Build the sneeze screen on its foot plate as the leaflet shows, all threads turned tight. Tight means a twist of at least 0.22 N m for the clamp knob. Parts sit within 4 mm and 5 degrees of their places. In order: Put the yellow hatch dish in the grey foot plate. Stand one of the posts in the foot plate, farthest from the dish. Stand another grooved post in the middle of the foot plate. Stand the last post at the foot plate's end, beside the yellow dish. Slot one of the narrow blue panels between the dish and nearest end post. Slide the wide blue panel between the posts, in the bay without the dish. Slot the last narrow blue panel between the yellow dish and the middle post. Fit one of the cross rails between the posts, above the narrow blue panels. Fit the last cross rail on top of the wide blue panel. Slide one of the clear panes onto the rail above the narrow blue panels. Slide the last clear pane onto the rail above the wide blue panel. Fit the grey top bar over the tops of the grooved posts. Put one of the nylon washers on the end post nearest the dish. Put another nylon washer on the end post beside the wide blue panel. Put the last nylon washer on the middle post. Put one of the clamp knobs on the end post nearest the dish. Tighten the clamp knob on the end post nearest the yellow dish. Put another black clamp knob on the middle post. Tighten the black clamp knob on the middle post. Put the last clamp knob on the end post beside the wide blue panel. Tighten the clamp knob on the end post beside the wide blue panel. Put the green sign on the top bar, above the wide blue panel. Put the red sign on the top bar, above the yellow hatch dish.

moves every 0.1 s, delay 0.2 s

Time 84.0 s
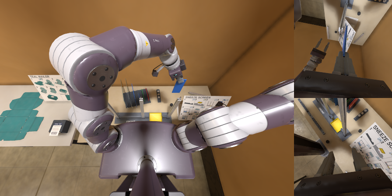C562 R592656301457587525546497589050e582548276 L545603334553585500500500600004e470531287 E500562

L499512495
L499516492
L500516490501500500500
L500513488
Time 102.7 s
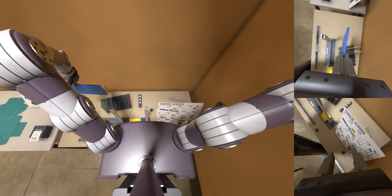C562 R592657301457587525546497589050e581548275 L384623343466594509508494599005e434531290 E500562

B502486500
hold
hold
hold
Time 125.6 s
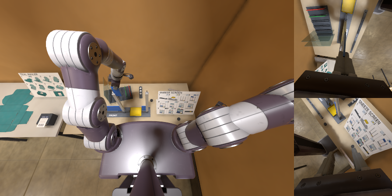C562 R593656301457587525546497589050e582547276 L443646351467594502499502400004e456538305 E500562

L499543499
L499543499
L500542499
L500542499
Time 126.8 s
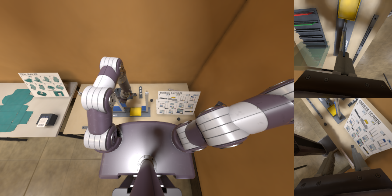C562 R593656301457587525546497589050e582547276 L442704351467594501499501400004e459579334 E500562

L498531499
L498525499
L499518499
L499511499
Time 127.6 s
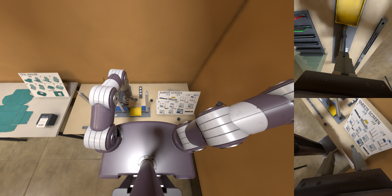C562 R593656301457587525546497589050e582547276 L442723351468595502499501400004e459601337 E500562

L499501499
L499503499
L499505499
L499507499
L499508499
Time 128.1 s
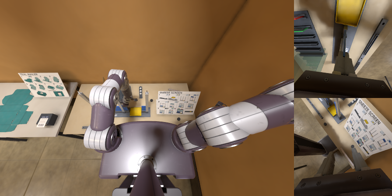C562 R593656301457587525546497589050e582547276 L442724351468595502499501400004e459602337 E500562

L499508499
L499506499
L499504499
L499502499
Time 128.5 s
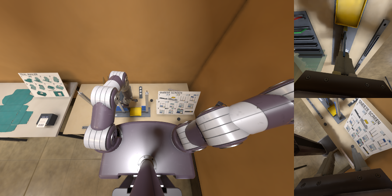C562 R593656301457587525546497589050e582547276 L442728351468595502499501400004e459605337 E500562

hold
L498502499
hold
R498500499500501500503 L498502499500500500524
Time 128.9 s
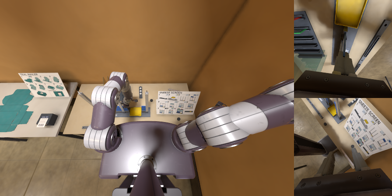C562 R592656301457587525546497589050e582548276 L442729351467594502499502400004e459606337 E500562

R499504499498504501500
R499510500495507501500 L498501499
R500516500492511502500 L501491500
R501520499491514503500 L503482499
R502521498491516503500 L505475496
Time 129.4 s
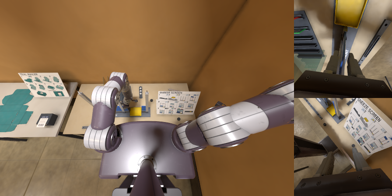C562 R593658301457587524551501586053e584549276 L442729351467594502499501400028e460607337 E500562

R501521498490516502500 L506469492500500499500
R500522499490516502500 L505466484499500498500
R500521499491515502500 L502466476498500498500
R500521498491515502500 L495466469497500498500
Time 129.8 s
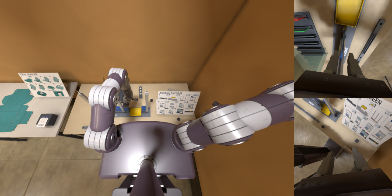C562 R593668301458588521568516571053e589554279 L444719349468595502499502400028e461596336 E500562

R500521498490516502500 L488466465497499498500
R499521499490516502500 L481466465497499498500
R498521499490515502500 L476468467497499498500
R499522499490516502500 L472469470498499498500
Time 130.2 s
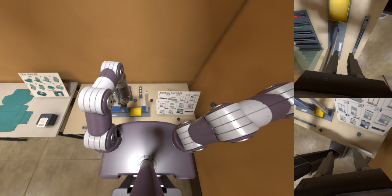C562 R594678301459589518582528550053e595562282 L443704338471596500499499400028e459580329 E500562

R499521498491516502500 L469469472499499498500
R499521498491516501500 L468469472499499498500
R499522499490516501500 L468469471499499498500
R499522499490515502500 L468470471500500499500
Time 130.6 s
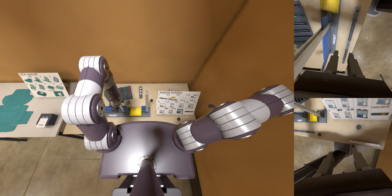C562 R594688301459590514590538524053e601570286 L432690325474597498499497400028e447565319 E500562

R499522499491516502500 L469471470501500499500
R499521498491516502500 L470471469502499499500
R499521498490516502500 L470472468502499499500
R499522499490516501500 L471473468502499500500
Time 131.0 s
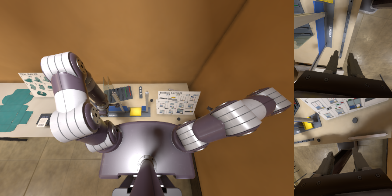C562 R594698301458590511591542495053e605579289 L418677313477597499499499400028e435552304 E500562

R498522499491515501500 L473475469502499501500
R498522499491515501500 L477479474502500501500
R498522499490516502500 L483484480501500501500
R498522500490516502500 L490491488
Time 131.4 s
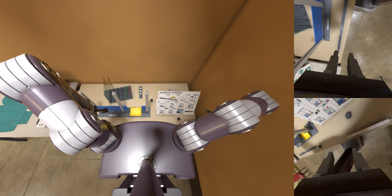C562 R593708301457590507585542468053e609588292 L406665300478598503500503400028e430541286 E500562

R498521500491516501500
R498522500491516501500
R497522499491516501500 L498500500500500500500
R497521499491516501500 L499500499
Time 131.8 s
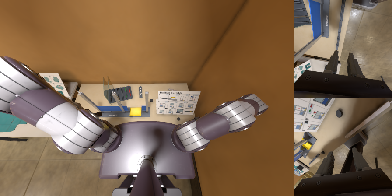C562 R593718301456590504572538442053e611598295 L402660294478597504500504400028e430538281 E500562

R497522499490516501500
R497522499491516501500
R497522499491516501500
R497522499491516501500
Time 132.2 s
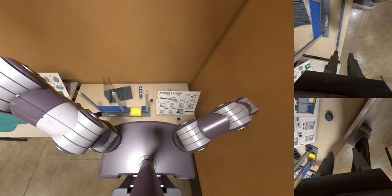C562 R592727300454589503556531424053e612609296 L402660294478597504500504400028e430538280 E500562

R497521500491516501500
R496522499491516501500
R496522499491516501500
R497521499491516501500
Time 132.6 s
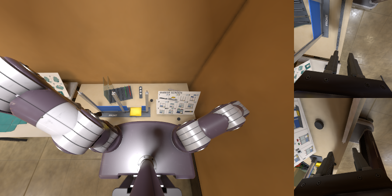C562 R590739300452588501532519407053e612619296 L402660294477597504500504400028e430538280 E500562

R497520499491515501500
R497517498492512500500
R498513498494509500500
R499506499497505500500
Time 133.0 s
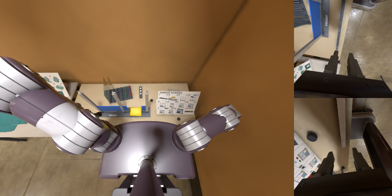C562 R589748300450587501508506400053e611630296 L402660294477597504500504400028e430538280 E500562

R500501500
hold
hold
R497506499
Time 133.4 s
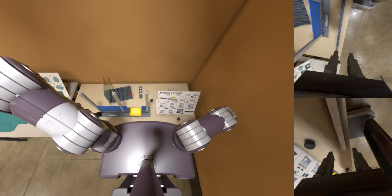C562 R589752300450587500499500400053e610634295 L402660294477597504500504400028e430538280 E500562

R494515498
R490521499
R488524499
R488523499
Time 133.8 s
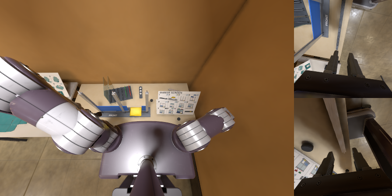C562 R587757299450587500500500400053e609637295 L402660294477597504500504400028e430538280 E500562

R489519499500500499500
R492513500
R494508500
R497504500
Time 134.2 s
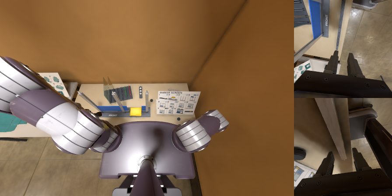C562 R583765299450587500500500400053e604647295 L402660294477597504500504400028e430538280 E500562

hold
hold
R500499499500500500460
R500499499500500500460
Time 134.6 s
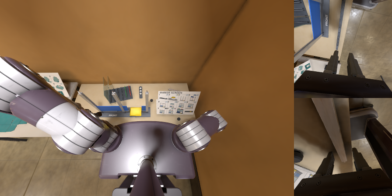C562 R581768299450587500500500400053e602649295 L402660294477597504500504400028e430538280 E500562

R500500500500500500460
R499500500500500500480
hold
hold
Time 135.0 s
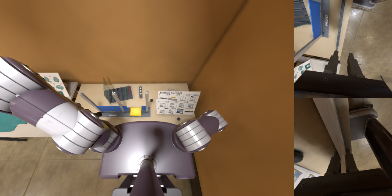C562 R581768299450587500500500400018e602649295 L402660294477597504500504400028e430538280 E500562

R499491500
R499481501
R497472504
R492467509499499501500
R485465517497499501500
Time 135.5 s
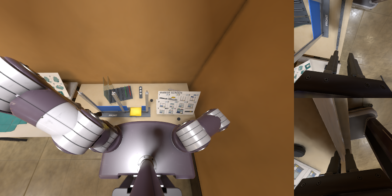C562 R581763299451587500500500400018e604645296 L402660294477597504500504400028e430538280 E500562

R479466525497499502500
R475466529497499502500
R473467531497499501500
R472467531498499501500
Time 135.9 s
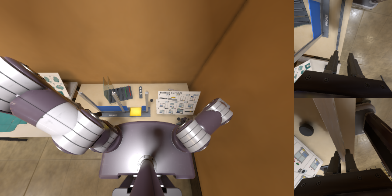C562 R574748308450586496501496400018e603631307 L402660294477597504500504400028e430538280 E500562

R470466531498499502500
R470466530498500501500
R470466530498500501500
R469466530
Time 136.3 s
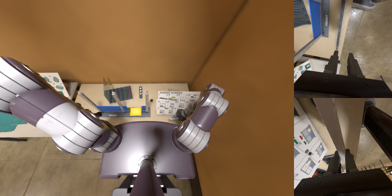C562 R562733322449586492503492400018e592617322 L402660294477597504500504400028e430538280 E500562

R468466529
R469467528500500500500
R468466528
R467466527
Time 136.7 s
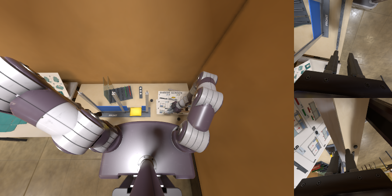C562 R549719334449586490503490401018e577603332 L402660294477597504500504400028e430538280 E500562

R468466526
R467465527500500500500
R467466526
R466466524501500500500
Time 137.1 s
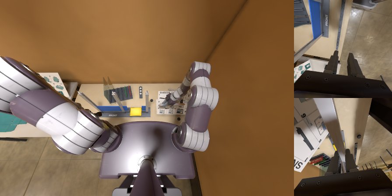C562 R534704346450586490502490401018e563589336 L402660294477597504500504400028e431538280 E500562

R466465523502501500500
R464465521
R464466518501500501500
R463466516502500500500
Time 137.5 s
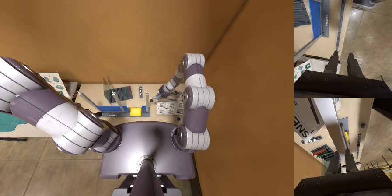C562 R519690357451587492501491400018e549577336 L402661294477597504500504400028e431538280 E500562

R461466513
R458468507501500500500
R456469503501500500500
R456471500501500500500
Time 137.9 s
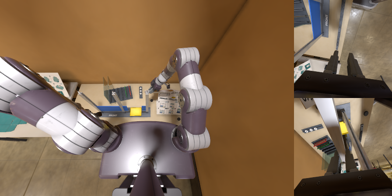C562 R502675364451587493501493400018e538567332 L402661294477597504500504400028e431538280 E500562

R455472498502500500500
R454473495
R455475493501500501500
R454476493502500501500
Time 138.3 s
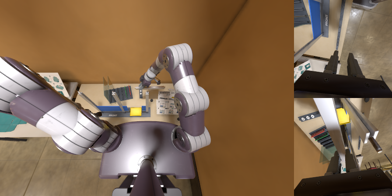C562 R482663364452587495501495400018e527560326 L402661294478597504500504400028e431538280 E500562

R454477492502501501500
R453476492502501501500
R456478492503500501500
R464481492
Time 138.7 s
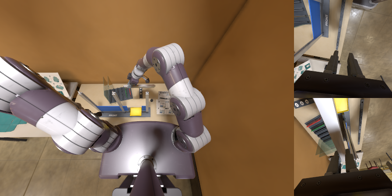C562 R461653361451587498500497400018e517556319 L402661294478597504500504400028e431538280 E500562

R473485493502501501500
R486492496
hold
hold
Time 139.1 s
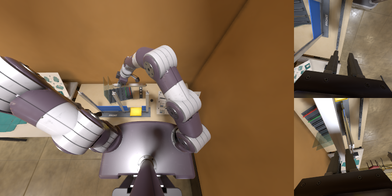C562 R446646358450587501499500400018e510555314 L402661294478597504500504400028e431538280 E500562

hold
hold
R501498499
R501502497
R502508495500499500500
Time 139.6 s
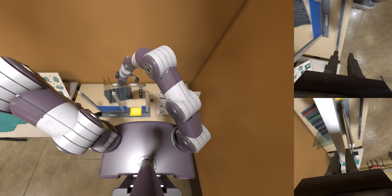C562 R446646358450587501499500400018e509555313 L402661294478597504500504400028e431538280 E500562

R502513491
R503515487
R504514484 L501499499
R503510484500500500500
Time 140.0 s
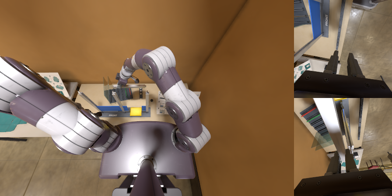C562 R446649357450586500500500400018e509556314 L402661294478597504500504400028e431538280 E500562

R503507487
R502505491
R502503496
hold
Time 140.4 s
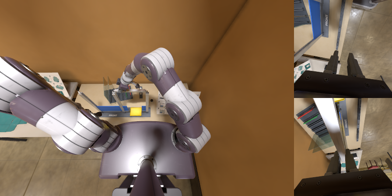C562 R447655351450586500500500400018e508556312 L402661294478597504500504400028e431538280 E500562

hold
R501499498
hold
R501500498
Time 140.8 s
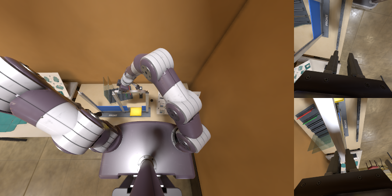C562 R447656350450586500500500400018e507556312 L402661294478597504500504400028e431538280 E500562

R501502499
R501504499
R501507499
R501508499
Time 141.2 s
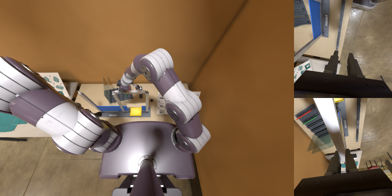C562 R446656350450586500500500400018e507557313 L402661294478597504500504400028e431538280 E500562

R501506499
R502503498
R502501498
hold
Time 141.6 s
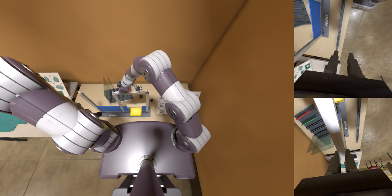C562 R446660350450586500500500400018e506559314 L402661294478597504500504400028e431538280 E500562

hold
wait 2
R503499498
hold
R503499498
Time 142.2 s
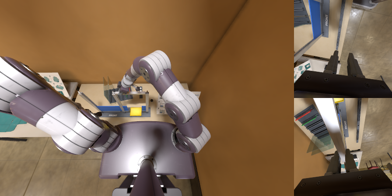C562 R446660350450586500500500400018e506559314 L402661294478597504500504400028e431538280 E500562

hold
hold
R501510499
R501523499
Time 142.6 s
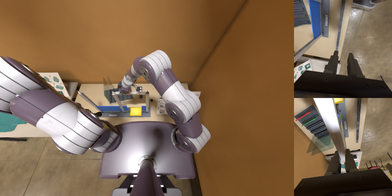C562 R447660349450586500500500400018e506559314 L402661294478597504500504400028e431538280 E500562

R501535498
R501542499500500501500
R502545499
R502546499
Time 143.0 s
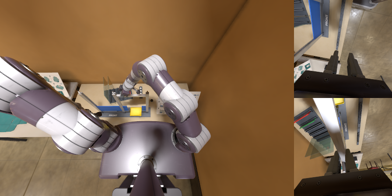C562 R447672349450586500500500400018e504565316 L402661294478597504500504400028e431538280 E500562

R502546498
R502547498
R501546498
R501546498
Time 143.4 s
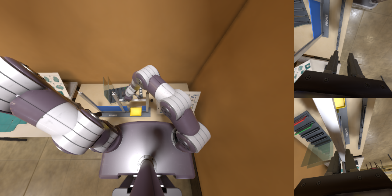C562 R447693349449586499500500400018e500582321 L402661294478597504500504400028e431538280 E500562

R502542498
R502536498
R502527498
R502519497
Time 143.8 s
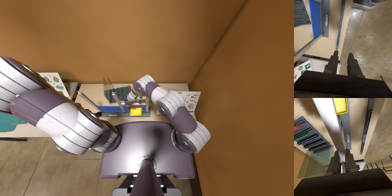C562 R447710349449586500500500400018e498600323 L402661294478597504500504400028e431538280 E500562

R502513497
R502509497
hold
R501501497
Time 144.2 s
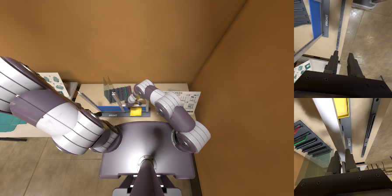C562 R447720349449586500500500400018e498609324 L402661294478597504500504400028e431538280 E500562

hold
hold
R502501497500500500529
hold
hold
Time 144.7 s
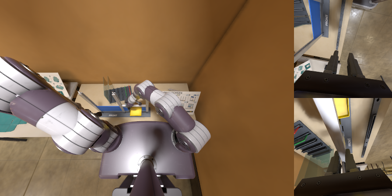C562 R446721349449586500500500400018e498611324 L402661294478597504500504400028e431538280 E500562

hold
R501497499
R501490499
R501481499
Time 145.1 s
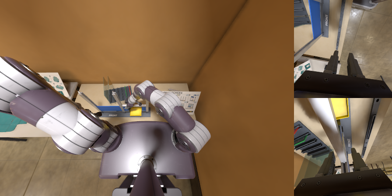C562 R447721349449586500500500400047e498611324 L402661294478597504500504400028e431538280 E500562

R503474497
R507470493499500499506
R515471485498502498500
R523474477498503496500
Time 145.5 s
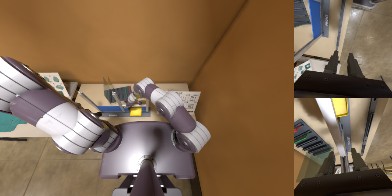C562 R447714349449586501500501400047e498604323 L402661294478597504500504400028e431538280 E500562

R532479472498504496500
R540483470497504496500e517473486
R546488472496504496500
R549491476496504497500
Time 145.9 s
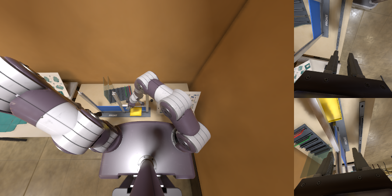C562 R456703340452588501495498400053e501588319 L402661294478597504500504400028e431538280 E500562

R552492482496505498500
R553494488497505499500
R553496494497505500500
R554496499497505500500
